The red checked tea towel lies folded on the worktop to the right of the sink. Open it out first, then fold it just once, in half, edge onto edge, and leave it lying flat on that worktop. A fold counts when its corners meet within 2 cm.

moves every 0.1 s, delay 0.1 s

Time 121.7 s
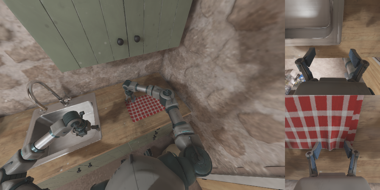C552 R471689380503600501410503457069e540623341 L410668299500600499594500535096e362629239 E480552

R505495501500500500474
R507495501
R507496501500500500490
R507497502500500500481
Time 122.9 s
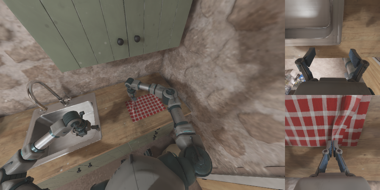C552 R476685383503600501410503457002e544621342 L411669299500600499594500535096e362629239 E480552

R512475504
R512477504
R510482503
R506490502
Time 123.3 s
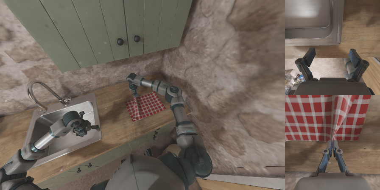C552 R481675385503600501410503457002e548617342 L410668299500600499594500535096e362629239 E480552

R503495500
hold
R501499499
R502498499501499501500 L501498499500500500493
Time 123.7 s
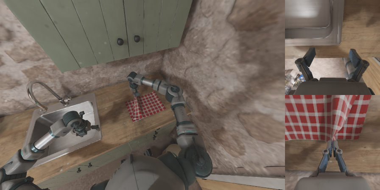C552 R482674386503600501410503457002e549615342 L410668299500600499594500535096e362629238 E480552

R510493497502492501500 L502499500
R518488495504484501500 L503499502500499500483
R526483494506478500500 L505499504500498500500
R531480493507473499500 L506499506501498500488
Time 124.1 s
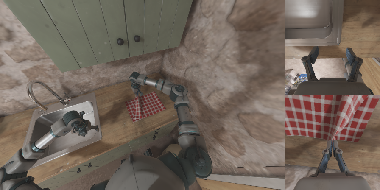C552 R487670384501600507418505442002e556614342 L411669300500600499593500536079e362629239 E480552

R534478493507469499500 L506500509501498500500
R535478494507468499500 L507500511500497501488
R536478495507467498500 L508501513
R535480495507467496500 L509501515500498500493
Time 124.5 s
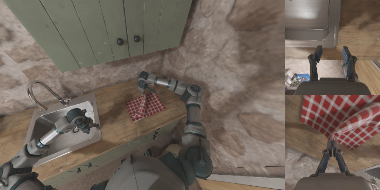C552 R501661382496598519453515413002e575610340 L413669304500600499592501540060e364630244 E480552

R535480496506467496500 L510501516
R534481497506467496500 L510502517501499500500
R534481498506466495500e532497483 L511502519
R534483499505466494500e528496483 L511502520
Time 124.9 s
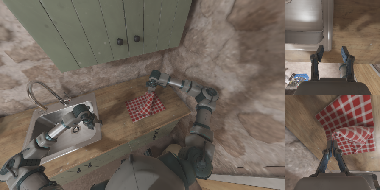C552 R516653381490596526502527404002e592608333 L416671312500600500591500541054e367632251 E480552

R534484501505467494500 L512503521
R534485501505467493500 L512504523501499500497
R533485501505467492500 L514503527
R533486502506468491500 L515503529500500501500
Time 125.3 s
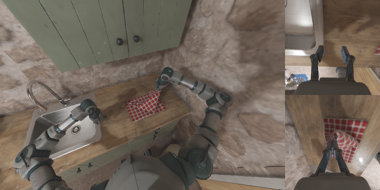C552 R531647382486595528551532420002e605607324 L421673323500600500591500542052e372633261 E480552

R533486503507468490500 L517504532
R532487503507468489500 L518505534
R532487503508468488500 L519506537501500501500
R531487503509469487500 L519506538
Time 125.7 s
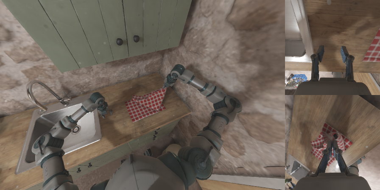C552 R545641384485594531586528457002e613608317 L429675338499600499591502542051e381633273 E480552

R530488504509471487500 L520505539501500501500
R528490504508473487500 L519505539501500501500
R525492504507475488500 L518505536501500501500
R521493504506478490500 L515504531501500501500
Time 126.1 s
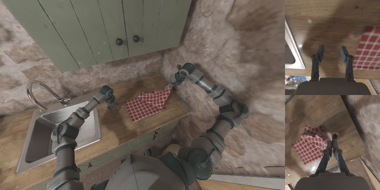C552 R558637386488592538599513501002e618610310 L437679356498600498591503542051e396632286 E480552

R517494503506483491500 L512502525501500501500
R512495502505487493500 L510502519
R506496501503492496500 L505501510
hold
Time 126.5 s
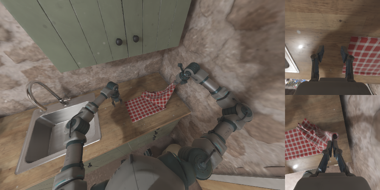C552 R565636388488590542597501525002e621611307 L442680366497600498591504542051e410630294 E480552

hold
hold
hold
hold
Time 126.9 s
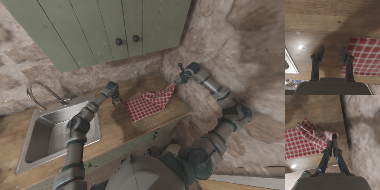C552 R565636388489590542597500526002e621611307 L442680366496600498591504542051e411630294 E480552

R498498498 L500498498
L499497497
R498497498
hold
hold
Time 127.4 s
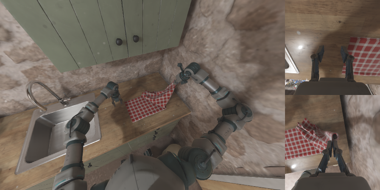C552 R565635388488590542597500526002e621611307 L442680366496600499591504542051e410630294 E480552

hold
L500504502503501502500
L499510505506501503500
L499513506508501503500
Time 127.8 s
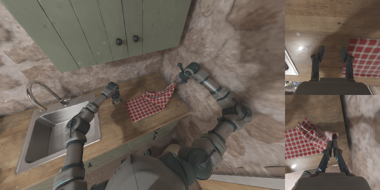C552 R564635388488590542597500526002e621611307 L442682367494600501591505541051e410630294 E480552

L498513506509501503500
L499512505508502503500
L499508504506501502500
L498506502504500502500
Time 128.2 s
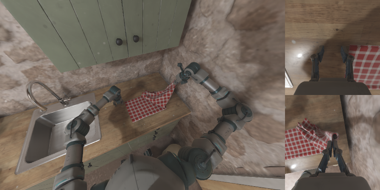C552 R565635388488590542597500526002e621611307 L442688370490599513592504540051e409633293 E480552

L499504501503501501500
L499501500
L499500499501500500500
hold
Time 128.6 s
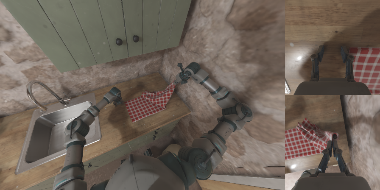C552 R564635388488590542597500526002e621611307 L442689372489598517592504539051e408635293 E480552

hold
L499499499
L499497499
L501496500
L506496502
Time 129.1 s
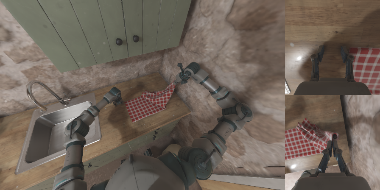C552 R565635388488590542597500526002e621611307 L441689372489598517592504540051e408635292 E480552

L509497502
L506497501
hold
hold
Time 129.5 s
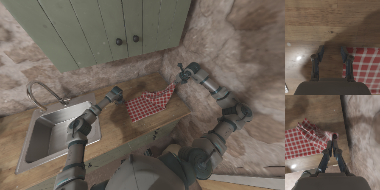C552 R564635388488590542597500526002e621611307 L444689373488598517592504540051e411634294 E480552

L499499498
hold
hold
hold
L504498500
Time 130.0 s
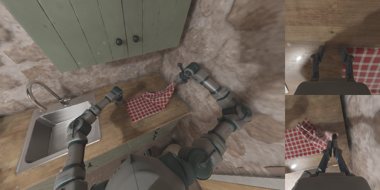C552 R564635388488590542597500526002e621611307 L444689373489598517592504540051e411634294 E480552

L509498502
L512499503
L512499504
L511498504
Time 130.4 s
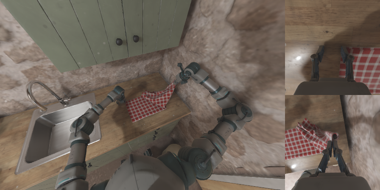C552 R564635388488590542597500526002e621611307 L448689375489598517592504540051e415634295 E480552

L510498503
L506498501
hold
R499498498
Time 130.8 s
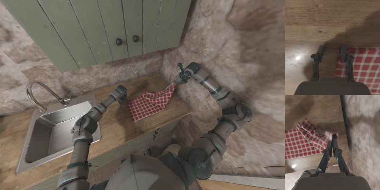C552 R564635388488590542597500526002e621611307 L452689376489598517592504540051e419633297 E480552

L499499498
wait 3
L507498501
L514498504
L518498506
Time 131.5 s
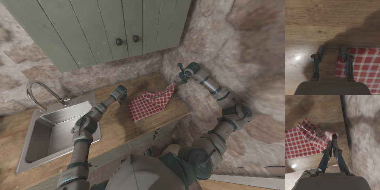C552 R564635388488590542597500526002e621611307 L453689377489598517592504540051e421633297 E480552

L518498506
L517498505
L515498504
L509499502
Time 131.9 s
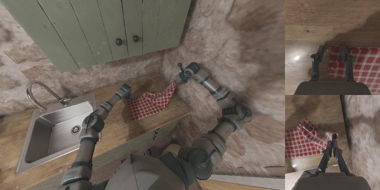C552 R564635388488590542597500526002e621611307 L461689380489598517592504540051e431632299 E480552

hold
hold
L498498497
hold
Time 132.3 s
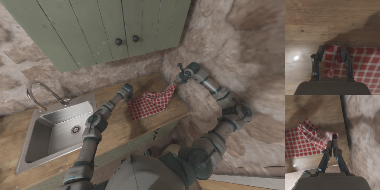C552 R564635388488590542597500526002e620611307 L463689381489598517592504540051e434631300 E480552

hold
hold
hold
hold
L510498502501500498500
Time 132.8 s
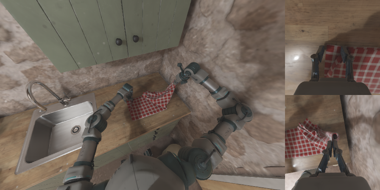C552 R564635388488590542597500526002e620611307 L463689381489598517592504540051e434631300 E480552

L518499506502500497500
L514500503501500498500
L505501500500500499490
L501500499
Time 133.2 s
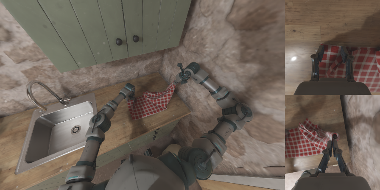C552 R564635388489590542597500526002e620611307 L468689384491598518592501540051e440631300 E480552

L502499498501500500490
L504499499
L504499499
L504499499500500499490
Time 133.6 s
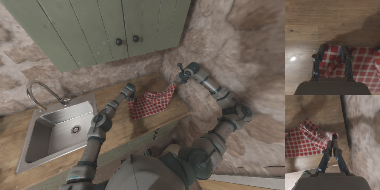C552 R564635388488590542597500526002e621611307 L470689384491598518592501540042e442631301 E480552

L504499499500500499490
L506500500500500500490
L506501500500500500490
L504501499501500500490
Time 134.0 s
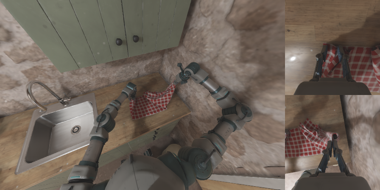C552 R564635388489590542597500526002e621611307 L472689386492598518592501540032e448630301 E480552

L501502498501500500490
L498502497500500500490
L498501497500500499492
L499501497500500499494
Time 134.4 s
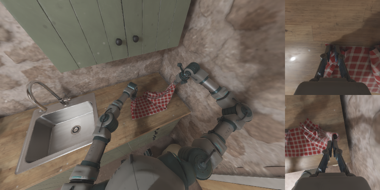C552 R564635389488590542597500526002e620611307 L473689386491598518592501540012e451629301 E480552

L498501496500500500500
L498501496500500500495
hold
hold
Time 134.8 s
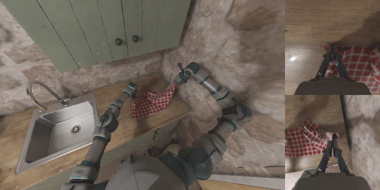C552 R564635388488590542597500526002e620611307 L473689386492598518592500539003e451629301 E480552

hold
R499496499 L494490492502499501500
R499495499 L490477486503498501500
R498493498 L485466481503498500500e455496500
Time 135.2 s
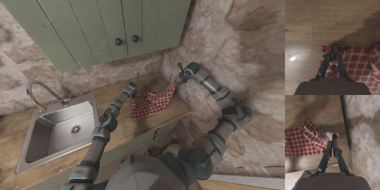C552 R564635388488590542597500526002e620610307 L472688385491598519592501540002e445629301 E480552

R498491497 L483460477504498501500
R499490497 L484458475504497502500
R500491498 L485459475504497502500
R499492498 L486462475504497502500
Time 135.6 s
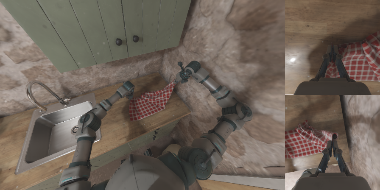C552 R564633388488590542597500526002e620610307 L467672376488596525590500543002e424626299 E480552

R497492496501501500500e499495500 L487463473504496503500
R495491494501502500500 L487464471504496503500
R494490492502502500500 L486464468504496503500
R493491490503503500500 L486464466505496503500e480479492
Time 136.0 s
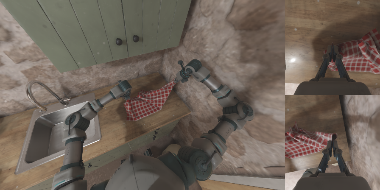C552 R563629387489590543597500524002e620608307 L462657365483593532588500547002e412620296 E480552

R492491488503504500500 L487464465505495503500e479466490
R491490487503504501500 L488464463505495503500e481453486
R492489486503504501500 L488464462504495504500e483451483
R493489485504504501500 L489464462504495504500e490451482
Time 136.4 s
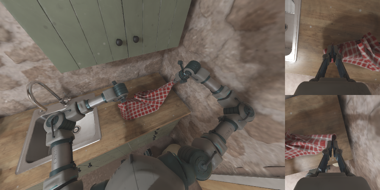C552 R560627383491587548598500519002e621608306 L457642351477589539585499552002e401606290 E480552

R493487485504505500500 L491462462504495504500e494448479
R495485485504505500500 L493460462504495504500e497448476
R497483485504505501500 L494458463505495503500e501452475
R500480484505505501500 L497455465505494504500e505450472
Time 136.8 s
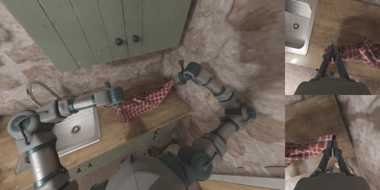C552 R558621377494584553599500512002e622607305 L454626335469585543582500558002e397584280 E480552

R503475483505505500500 L498453466504494504500e511449469
R506468481504505500500 L500452467504495504500e513453467
R507462478504505500500 L500452469504495504500e515456464
R507455476505505500500 L500452471504495504500e517458461
